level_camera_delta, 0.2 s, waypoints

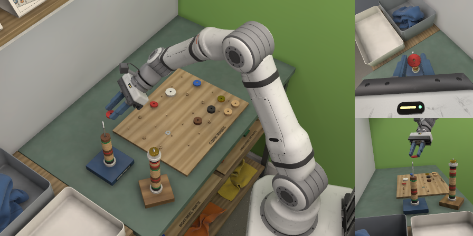R -200 1102 979, -70 65 -30, -40 -1 92, 30. Base. Camera 2175, 0 76 65, 100 0 0

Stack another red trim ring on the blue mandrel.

R477502487500500500470 B500500500
